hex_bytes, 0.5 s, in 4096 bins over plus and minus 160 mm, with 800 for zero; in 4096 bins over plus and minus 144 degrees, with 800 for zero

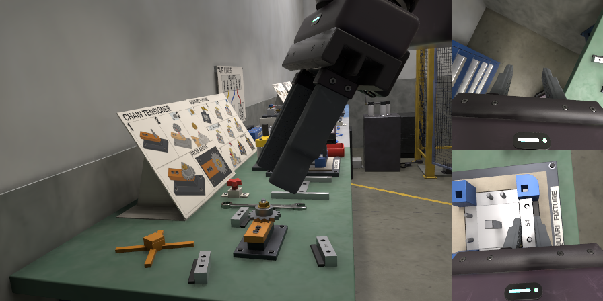R 297 274 1232, 17 84 51, 95 0 -31, 20. L 37 66 279, -50 87 -3, -7 0 100, 48. Base. Camera 319, -1 18 98, 100 8 0

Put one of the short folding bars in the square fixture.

8027FA807800800800AF58018057FF800800800904800800800
